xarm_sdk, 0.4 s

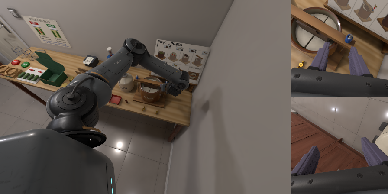R -32 -164 789, -63 10 -77, 76 -8 -64, 94. L 457 560 1051, 11 68 -72, 99 -15 0, 45. Base. Head 75 57. Camera 178 68 1743, 14 52 -84, 97 -25 0
right.set_servo_cartesian([-32.2, -164.5, 789.3, -140.2, -1.2, 82.7])
right.set_gripper_position(850)
left.set_servo_cartesian([456.6, 559.8, 1051.3, 179.7, -43.8, 81.5])
left.set_gripper_position(408)
base.move(0.0, 0.0, 0.0)
head.move(75.4, 57.2)

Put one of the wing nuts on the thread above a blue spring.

right.set_servo_cartesian([-32.3, -164.5, 789.1, -140.2, -1.2, 82.8])
left.set_servo_cartesian([441.3, 543.5, 1028.5, 179.9, -39.0, 98.8])
base.move(0.0, -0.2, 0.0)
head.move(75.2, 57.2)
